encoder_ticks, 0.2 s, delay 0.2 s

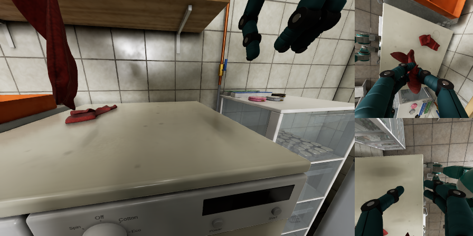R joints 122 78 -64 132 118 -95 -95, 346 -169 165, 0 -1 -100, -100 1 0, 40, tips 0 -29 146, 12 28 146, -12 28 146. L joints 157 74 -82 115 -63 97 85, 406 140 323, 34 0 -94, 93 15 34, 0, tips 0 9 146, 12 -4 147, -12 -4 146. Torso joints 398. Base. Head -10 18. Camera 190 -16 118, 94 -16 -31, -17 -99 0
3435,2937,1316,3552,3387,962,965,40,0,-29,146,12,28,146,-12,28,146,3830,2888,1118,3356,1336,3153,3014,0,0,9,146,12,-4,147,-12,-4,146,398,0,0,2048,1935,2252

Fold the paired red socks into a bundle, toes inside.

3433,2938,1316,3552,3385,963,964,40,0,-29,146,12,28,146,-12,28,146,3818,2782,1138,3354,1368,3126,3309,0,0,-19,129,12,21,134,-12,16,135,399,0,0,2048,1935,2252
